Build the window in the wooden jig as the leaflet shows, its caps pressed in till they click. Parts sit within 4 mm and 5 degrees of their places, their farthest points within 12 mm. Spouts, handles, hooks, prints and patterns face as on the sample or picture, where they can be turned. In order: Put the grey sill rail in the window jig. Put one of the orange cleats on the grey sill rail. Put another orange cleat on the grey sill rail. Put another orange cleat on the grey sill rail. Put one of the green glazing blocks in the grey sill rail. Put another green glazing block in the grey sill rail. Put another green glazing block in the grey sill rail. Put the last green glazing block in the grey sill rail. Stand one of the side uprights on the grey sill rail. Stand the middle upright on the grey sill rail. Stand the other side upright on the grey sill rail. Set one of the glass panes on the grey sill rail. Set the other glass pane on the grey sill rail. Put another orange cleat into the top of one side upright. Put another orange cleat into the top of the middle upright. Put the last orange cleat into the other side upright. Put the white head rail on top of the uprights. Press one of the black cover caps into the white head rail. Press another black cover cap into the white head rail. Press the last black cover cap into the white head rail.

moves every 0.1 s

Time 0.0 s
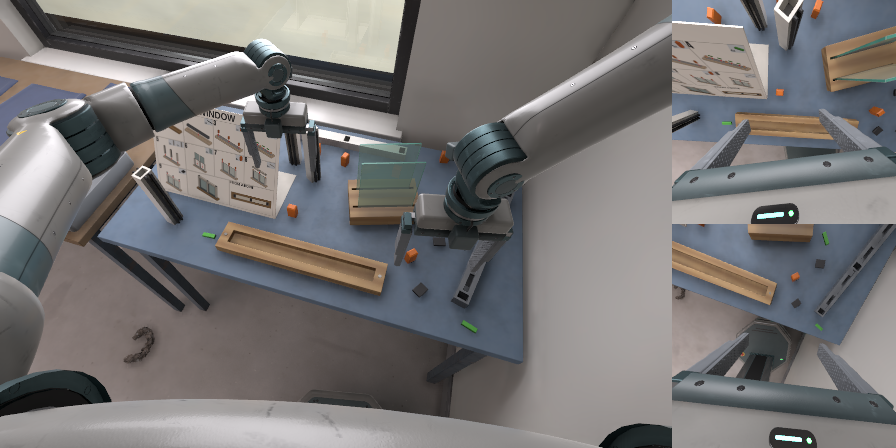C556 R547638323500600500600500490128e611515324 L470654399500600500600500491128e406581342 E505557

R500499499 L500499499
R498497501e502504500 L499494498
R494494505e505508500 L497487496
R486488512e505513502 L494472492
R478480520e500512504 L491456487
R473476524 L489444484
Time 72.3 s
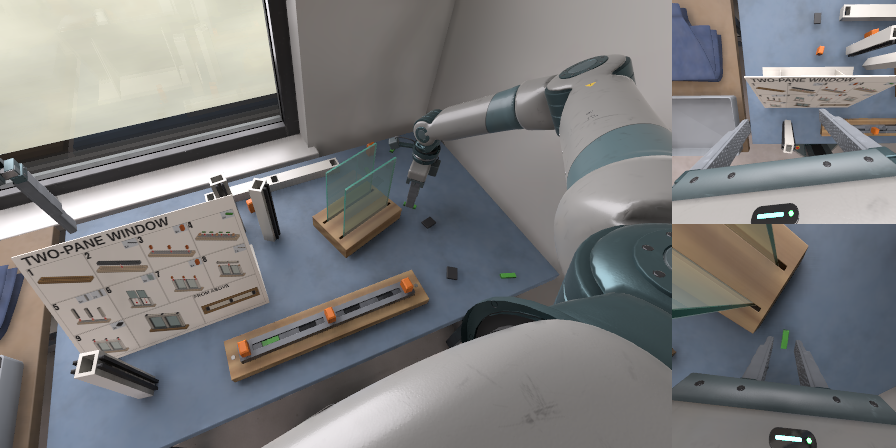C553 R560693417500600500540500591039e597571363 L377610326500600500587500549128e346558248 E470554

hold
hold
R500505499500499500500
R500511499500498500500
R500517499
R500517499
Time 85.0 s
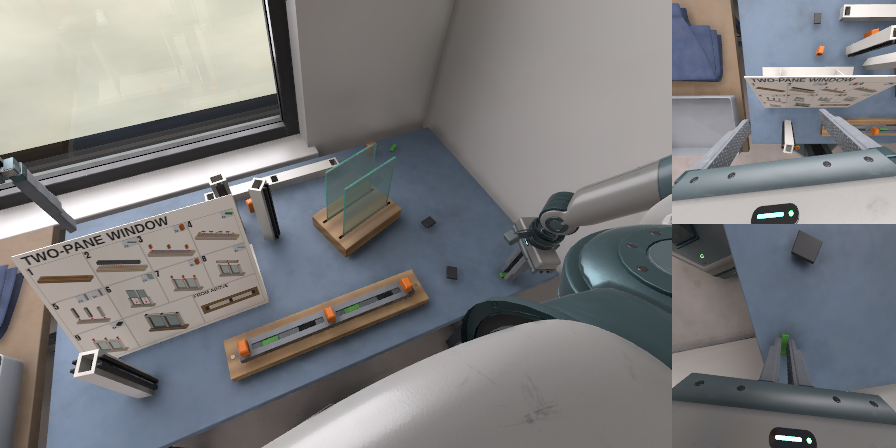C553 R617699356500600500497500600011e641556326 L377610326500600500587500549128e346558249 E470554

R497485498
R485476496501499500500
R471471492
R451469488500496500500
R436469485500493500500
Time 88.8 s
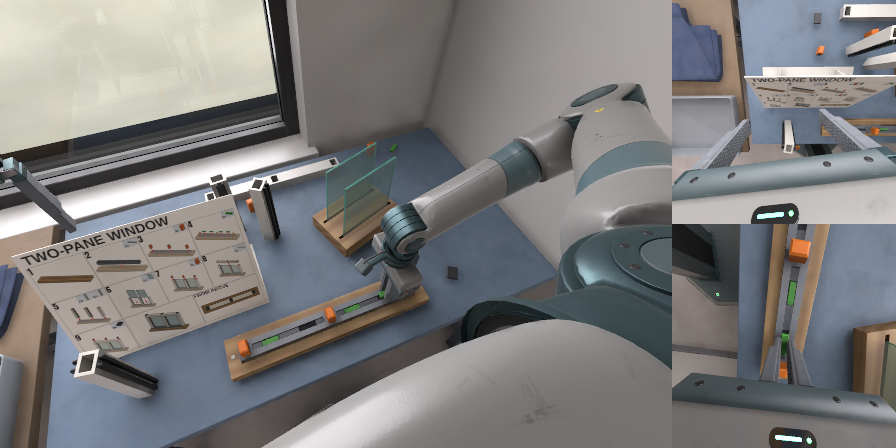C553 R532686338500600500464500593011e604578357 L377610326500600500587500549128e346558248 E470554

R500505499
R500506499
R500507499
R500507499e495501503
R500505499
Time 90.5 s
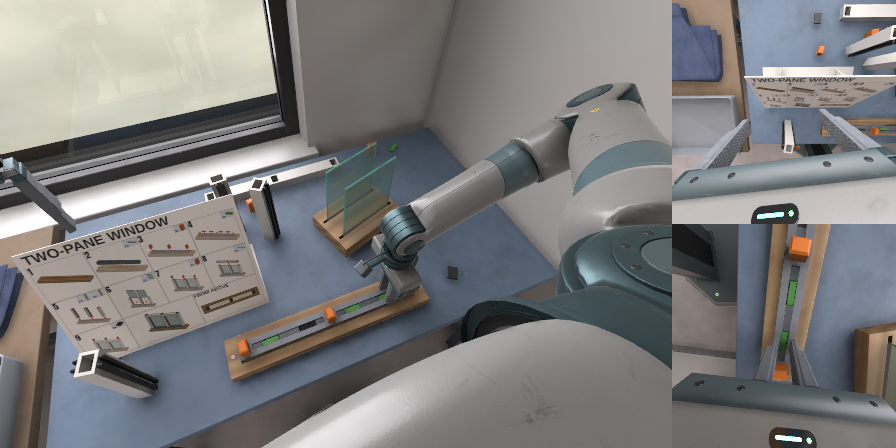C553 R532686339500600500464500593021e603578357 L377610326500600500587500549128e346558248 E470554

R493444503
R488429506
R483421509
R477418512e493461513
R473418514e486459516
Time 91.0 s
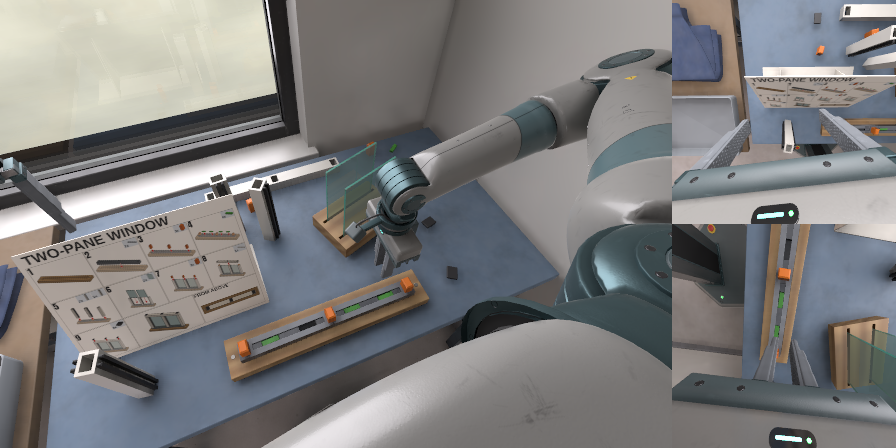C553 R526659342500600500464500593021e605567359 L377610326500600500587500549128e346558248 E470554

R469419516
R467420517
R465420518
R465421519
R466427517
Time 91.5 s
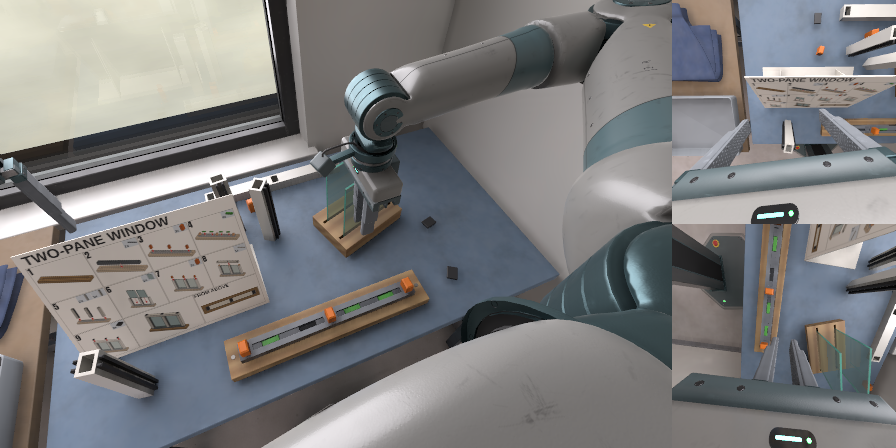C553 R513628350500600500464500593021e597551366 L377610326500600500587500549128e346558248 E470554

R470436515e472464511
R477450511
R484463508
R490476505
R494486503
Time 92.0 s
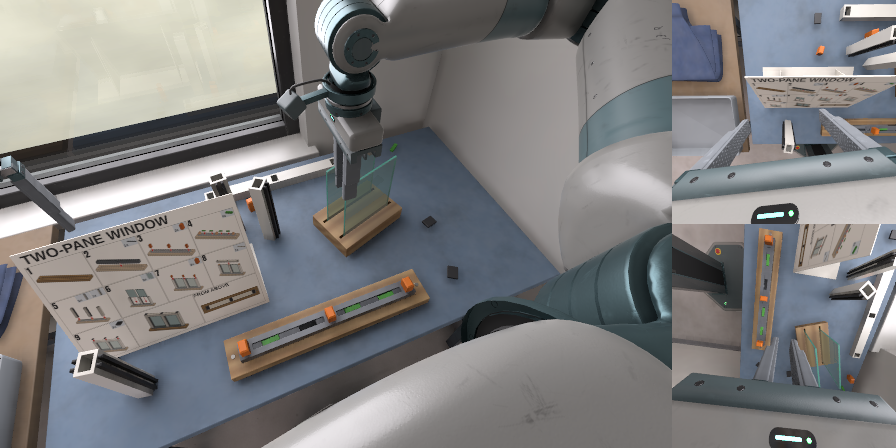C553 R506610354500600500464500593021e589540369 L377609326500600500587500549128e346558248 E470554

R497492501
hold
hold
R500499499
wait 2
B500497502
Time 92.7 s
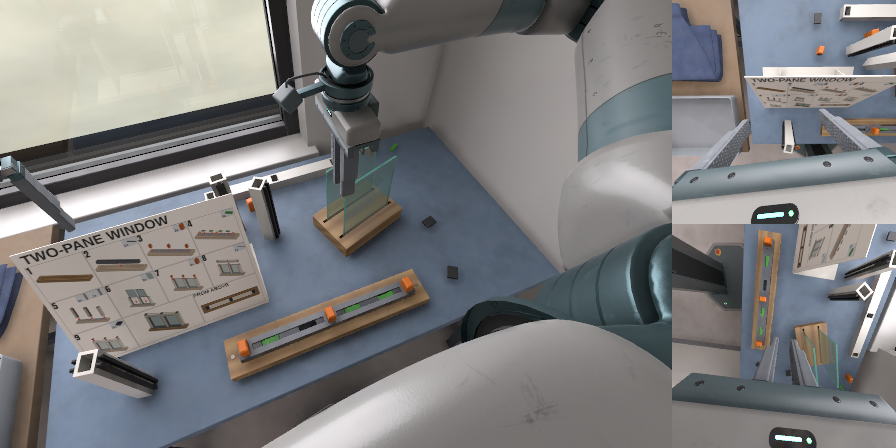C553 R505609355500600500464500593021e588539369 L377609326500600500587500549128e346558248 E470554

B500488507
B500475516
R503500501500500501500 B501462524
B501451531
B502442535
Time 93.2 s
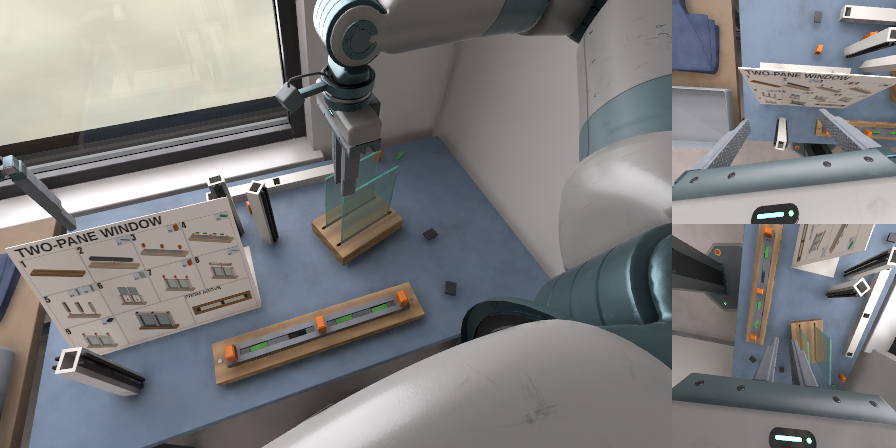C553 R506609355500600500464500593021e589539367 L378610327500600500587500549128e345558250 E470554

B502437539
R501499499 B502434541
B502435542
B502439540
B502445535
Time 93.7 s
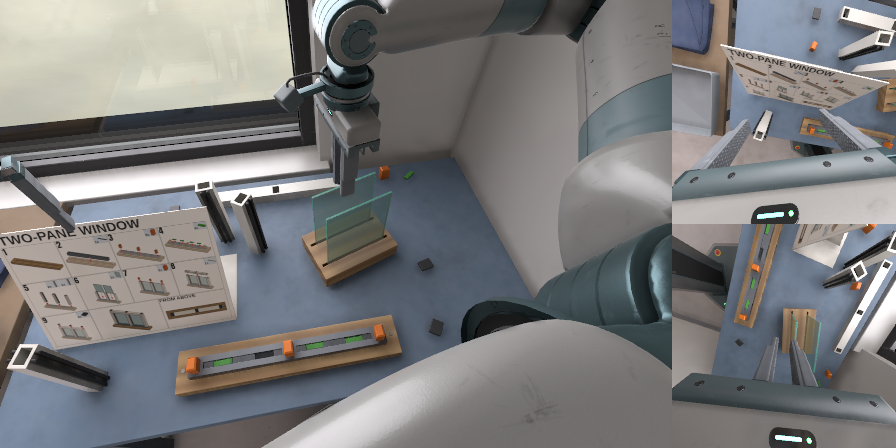C553 R505609355500600500464500593021e587539366 L377609326500600500587500549128e343558249 E470554

B501454529
B501465523
B501477515
hold
hold
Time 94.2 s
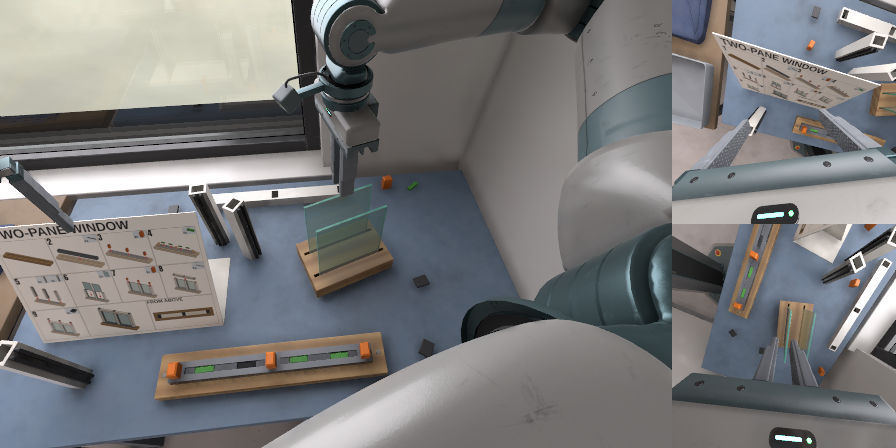C554 R504609354500600500464500593021e587539368 L376609326500600500587500549128e345558247 E470554

hold
hold
hold
hold
hold
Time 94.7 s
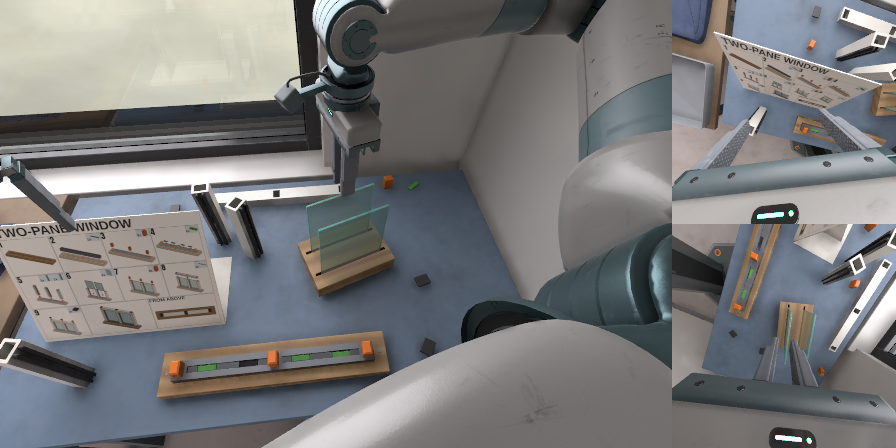C553 R505609355500600500464500593021e589539369 L377609326500600500587500549128e346558248 E470554

hold
hold
hold
R501503505500500500518
R502509513500502500500
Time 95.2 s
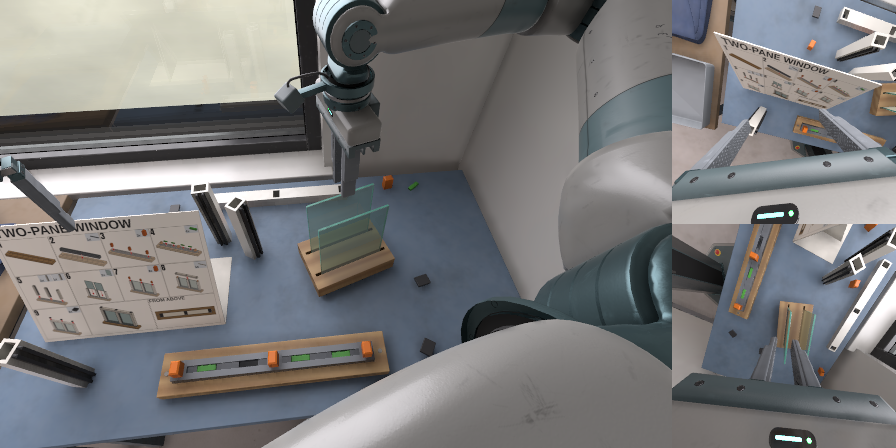C553 R505609355500600500464500593039e589539369 L377609326500600500587500549128e346558248 E470554

R505520528500507500500
R507529542500513500500
R511536552500523500500
R513539556501532500500
R514538554501539500500
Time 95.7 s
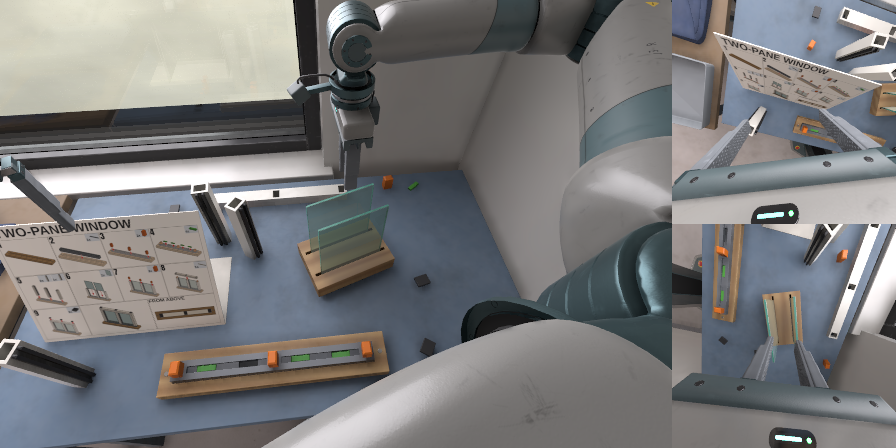C553 R508621373500600499489501599039e592545368 L377609326500600500587500549128e346558248 E470554

R516536550501543500500e506515498
R517534547501544500500
R518533544501545500500
R520533544501544500500
R522533543501544500500
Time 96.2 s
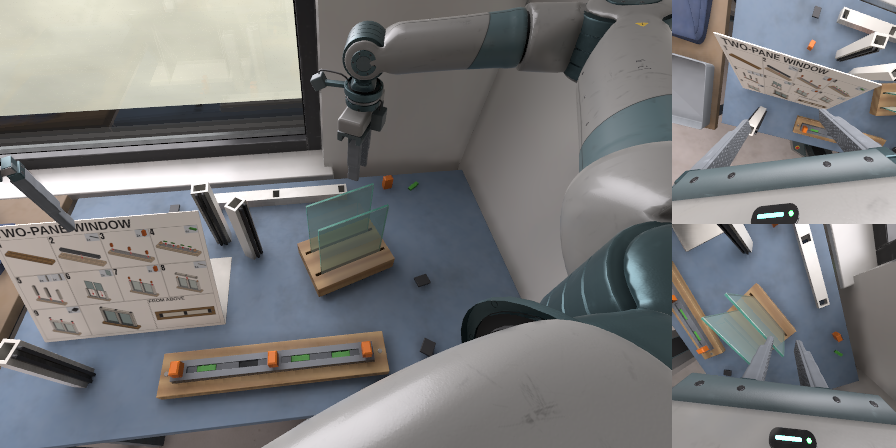C553 R515635391500600499547501588039e595551367 L377609326500600500587500549128e346558248 E470554

R524533542501544500500
R526532540501544500500e501512499
R528532539501544500500
R529532538501544500500
R530532537501544500500
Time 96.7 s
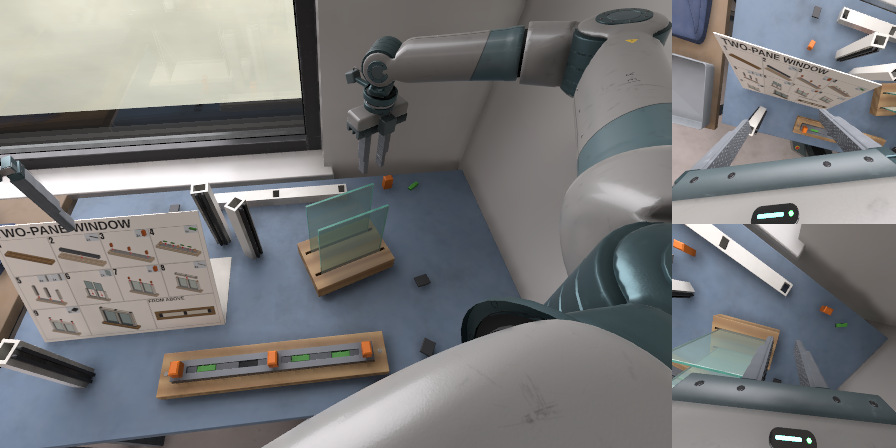C553 R526649407500600499589501546039e596557366 L377609326500600500587500549128e346558248 E470554

R532533535501544500500
R533532534501544500500
R535532532501544500500
R537533530501544500500e496514500
R538533528501543500500
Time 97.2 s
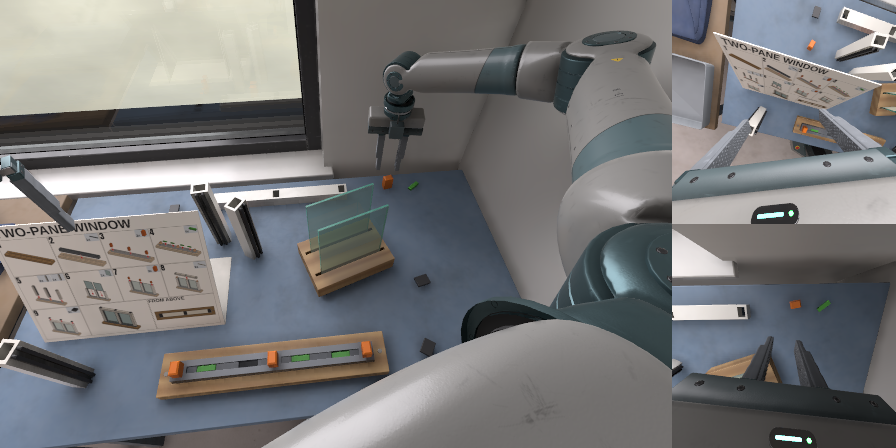C553 R539662420499600499599501487039e596563365 L377609326500600500587500549128e346558248 E470554

R539534528501543500500
R540535527501543500500
R544539527501542500500
R548544526500538499500
R546546522500529499500
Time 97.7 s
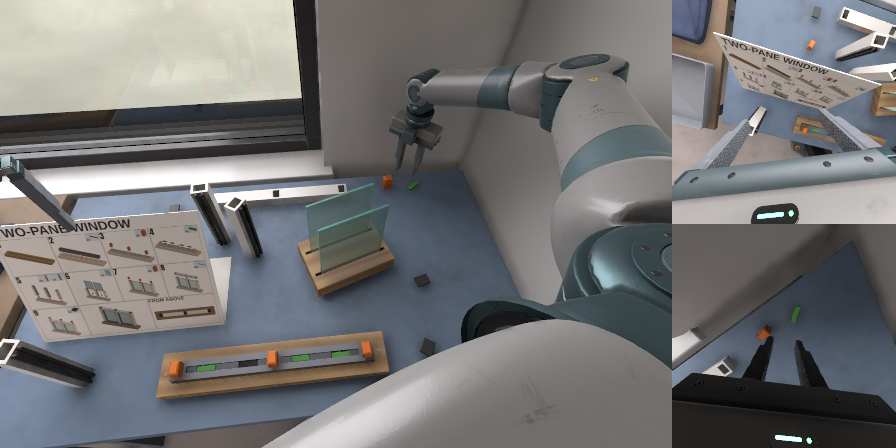C553 R556678432499600499577500436039e594571364 L377609326500600500587500549128e346558248 E470554

R539544517501519499500
R526537511501510500500
R514528505
R505518501
R502511499
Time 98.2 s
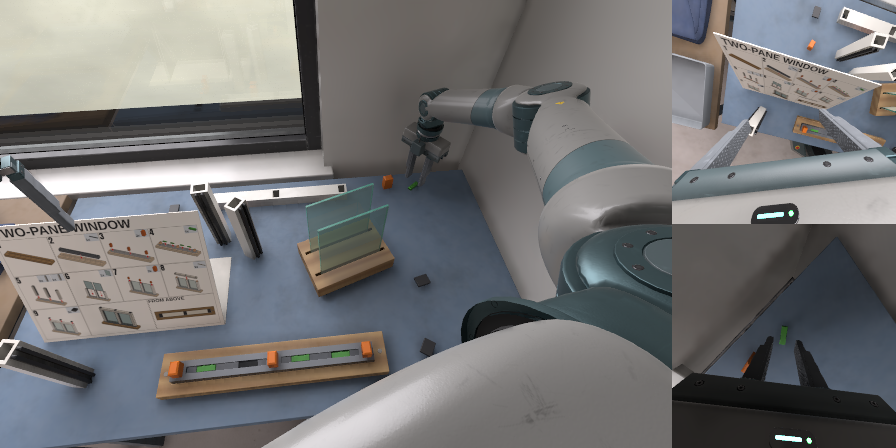C553 R565691435499600499568500427039e588581364 L377609326500600500587500549128e346558248 E470554

R500505499
R499502499
hold
hold
R500499498
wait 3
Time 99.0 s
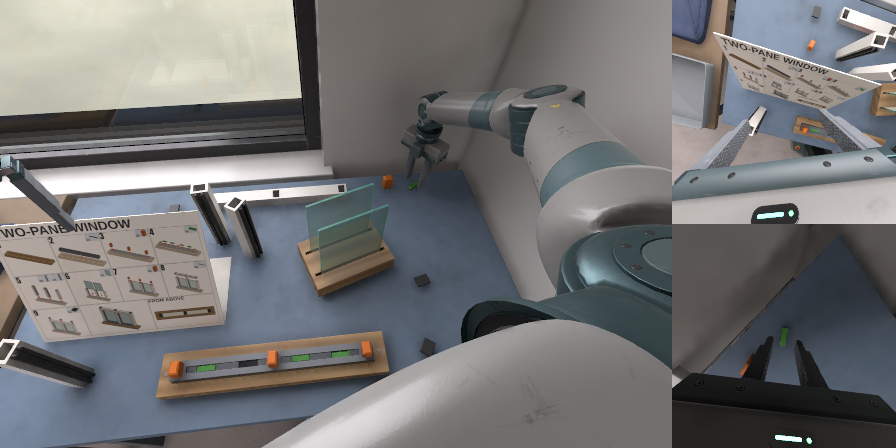C553 R565692435499600500568500427039e587582364 L377609326500600500587500549128e346558248 E470554

hold
R500497498
hold
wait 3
R500505500
R501512502
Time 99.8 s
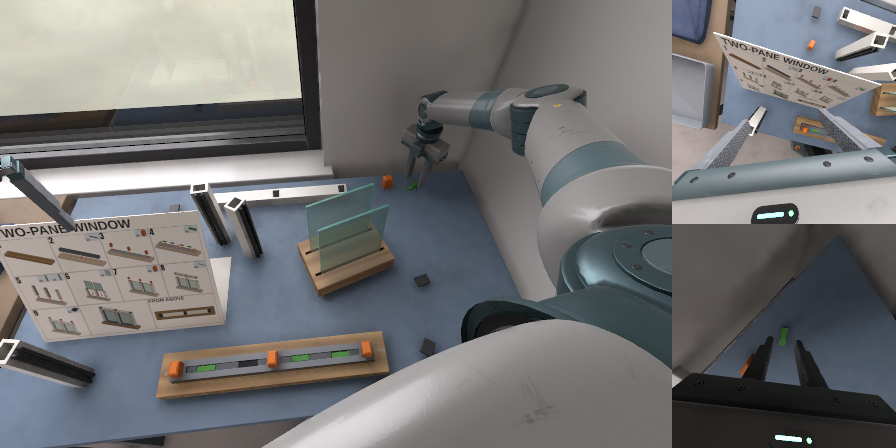C553 R565692435499600500568500427039e587582364 L377609326500600500587500549128e346558248 E470554

R501517502500501500500
R501517501
R500512499
R500506498501500499500
hold
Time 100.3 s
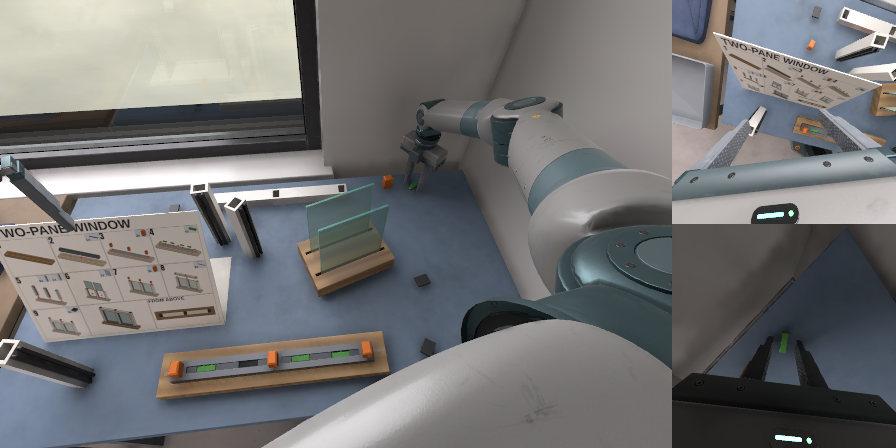C553 R565698436499600500568500426039e581588364 L377609326500600500587500549128e346558248 E470554

R500499498501500500461
hold
R500498499500500500500
hold
hold
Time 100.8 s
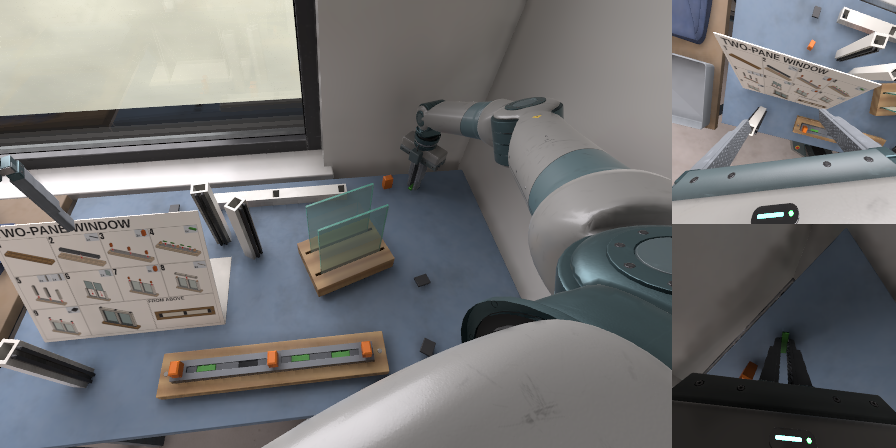C553 R565698436500600500568500426011e581588364 L377609326500600500587500549128e346558248 E470554

R500498498
hold
hold
hold
R500491498e499493503
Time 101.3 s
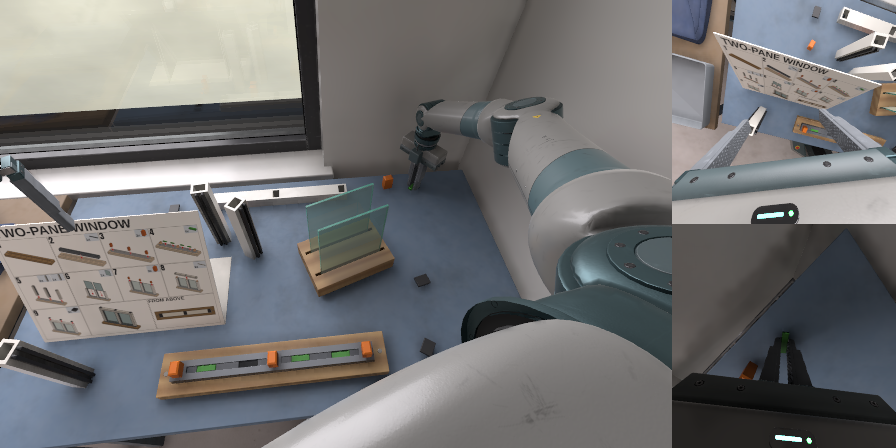C553 R565698436500600500568500426011e581588364 L377609326500600500587500549128e346558248 E470554

R499481498
R497465497500499500500
R494453494500497500500
R489446492500495500500
R484445488500493500500
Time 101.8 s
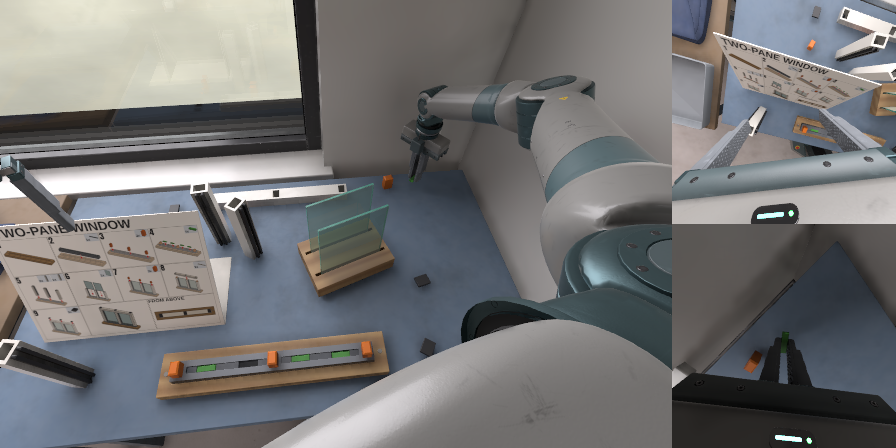C553 R564686435500600501569500428011e590577364 L377609326500600500587500549128e346558248 E470554

R477450485499491500500
R472456482499489500500e511474501
R464463477499486500500e506478501
R458469473500482500500e502481503
R450475467500477500500
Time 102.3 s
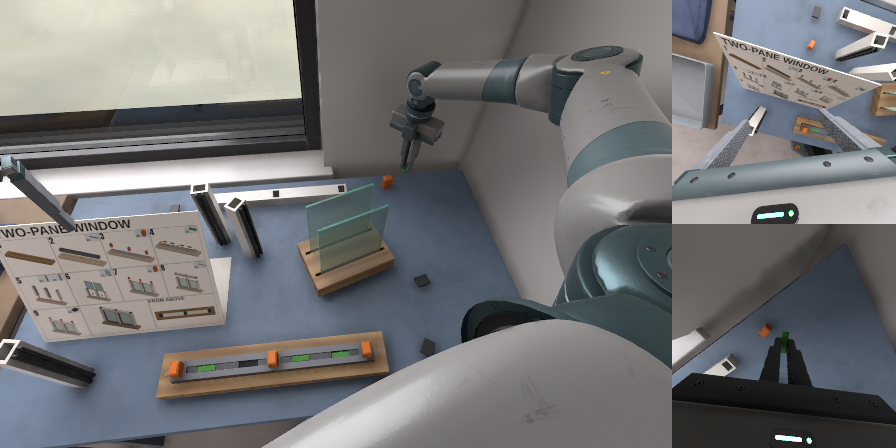C553 R552670429500600500580500440011e596567364 L377609326500600500587500549128e346558248 E470554

R443481462500473500500
R436488458499469500500
R431494454499466500500
R428499451499464501500e469504512
R427502449500463501500e464504513
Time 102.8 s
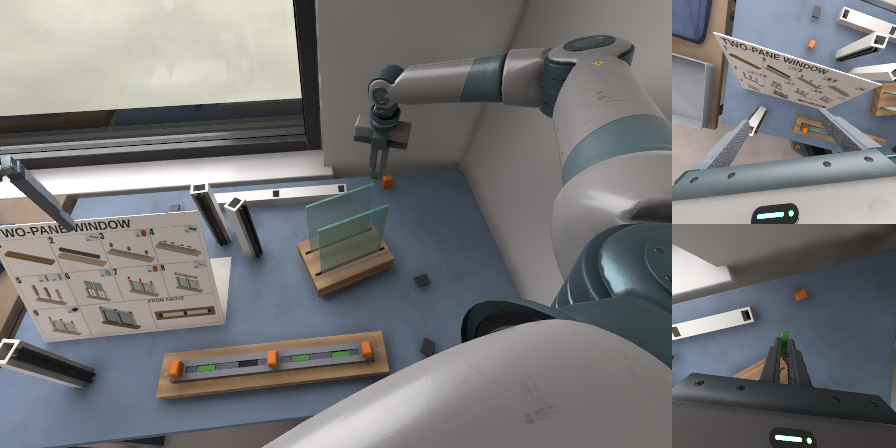C553 R527665413500600500597500478011e591565367 L377609326500600500587500549128e346558248 E470554

R428504448500463501500e461503513
R429504446500463500500
R431504445500463500500
R432504443499463500500
R433505442499463500500e446510509
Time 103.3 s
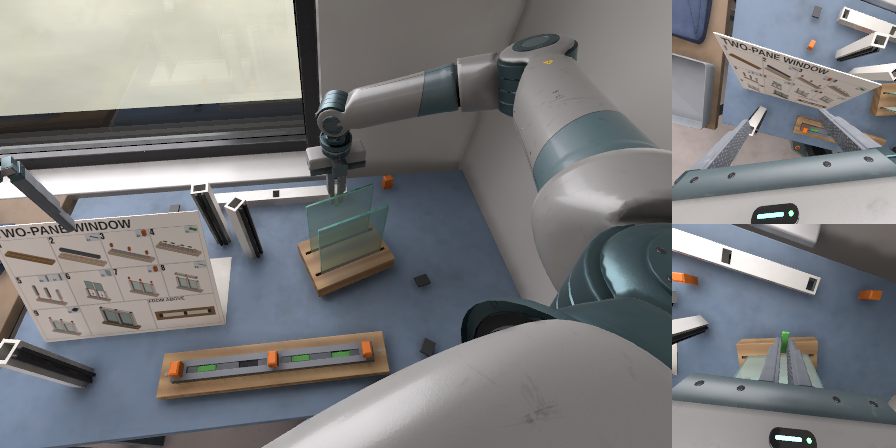C553 R499667393500600500596500528011e575567372 L377609326500600500587500549128e346558248 E470554

R434505440499463500500e441508508
R436505439500463500500
R438504437500463500500
R441504435500463500500
R444504432500463500500e437508497
